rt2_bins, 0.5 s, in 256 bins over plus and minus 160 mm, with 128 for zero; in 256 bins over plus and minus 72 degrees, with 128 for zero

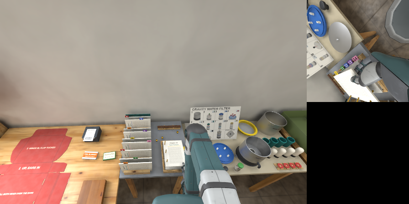R 401 35 85, 97 24 1, 5 -15 -99, 8, tips 15 35 125, 21 58 125, 5 58 125. Base. Camera 21 185 1028, 71 11 -70, 15 -99 0

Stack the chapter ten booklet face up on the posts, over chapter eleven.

0 112 124 117 125 149 128 220 128 127 128 128 129 128 128 128 128 128 128 128
